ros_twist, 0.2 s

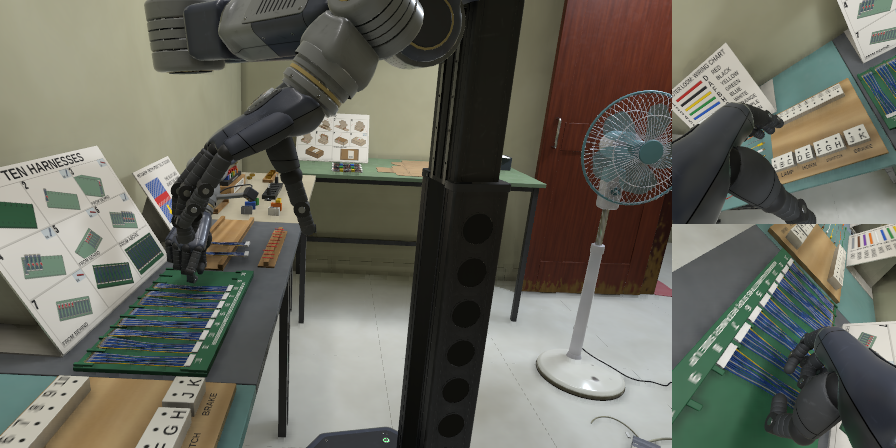R 406 -70 23, 7 -1 -100, 20 98 0, 14, tips 18 26 107, 18 67 108, 6 44 67, -10 41 60, -22 41 54. L 302 381 274, 0 0 -100, -100 0 0, 96, tips 15 12 123, 21 -106 124, 4 -106 125, -13 -107 122, -28 -104 102. Base. Camera 307 833 411, -19 -94 -28, -98 19 4

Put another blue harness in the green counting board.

right_twist: {linear: {x: -0.025, y: -0.142, z: 0.044}, angular: {x: -0.02, y: 0.08, z: 0.00}}
right_gripper: {position: 0.016}
right_thumb: {thumb_x: 0.000, thumb_y: 0.000, thumb_z: 0.000}
right_index: {index_x: -0.001, index_y: 0.000, index_z: -0.005}
right_middle: {middle_x: 0.000, middle_y: 0.000, middle_z: 0.018}
right_ring: {ring_x: 0.000, ring_y: 0.000, ring_z: 0.000}
right_little: {little_x: 0.000, little_y: 0.000, little_z: 0.005}
left_twist: {linear: {x: 0.000, y: 0.000, z: 0.000}, angular: {x: 0.00, y: 0.00, z: 0.00}}
left_gripper: {position: 0.096}
left_thumb: {thumb_x: 0.000, thumb_y: 0.000, thumb_z: 0.000}
left_index: {index_x: 0.000, index_y: 0.000, index_z: 0.000}
left_middle: {middle_x: 0.000, middle_y: 0.000, middle_z: 0.000}
left_ring: {ring_x: 0.000, ring_y: 0.000, ring_z: 0.000}
left_little: {little_x: 0.000, little_y: 0.000, little_z: 0.000}
cmd_vel: {linear: {x: 0.000, y: 0.000}, angular: {z: 0.00}}
